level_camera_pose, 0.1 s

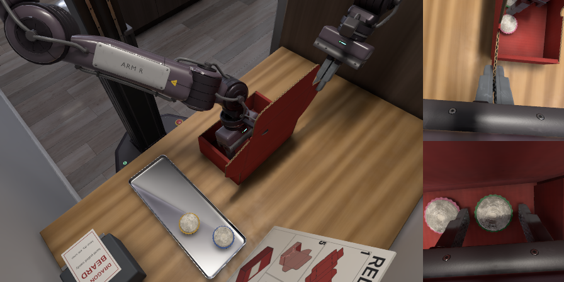R 65 621 358, 21 95 -22, -72 0 -69, 66. L 242 466 463, -35 89 -29, -70 -5 72, 2. Base. Camera 1448, -3 84 55, 100 4 0
R516655340521595478428500431066 L560616366465589471430495572002 B500500500

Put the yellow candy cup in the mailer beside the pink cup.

R516649339 L560617366465589471430495572000
